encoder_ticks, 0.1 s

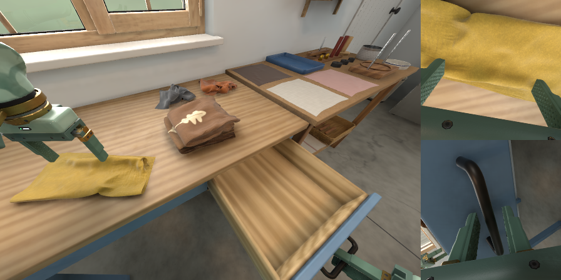R joints -67 53 38 135 -38 28 -27, 330 -302 682, 60 66 -44, -36 -27 -89, 30. L joints 148 78 -109 128 -116 122 -166, 441 344 864, 0 0 -100, -11 99 0, 110. Torso joints 102. Base. Head 6 46. Camera 268 8 1129, 69 7 -72, 10 -100 0
1286,2650,2477,3580,1615,2367,1744,30,3737,2939,810,3501,723,3441,155,110,102,0,0,2048,2113,2569

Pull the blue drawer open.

1284,2649,2478,3580,1615,2367,1744,31,3737,2939,810,3501,723,3441,155,110,102,0,0,2048,2114,2568
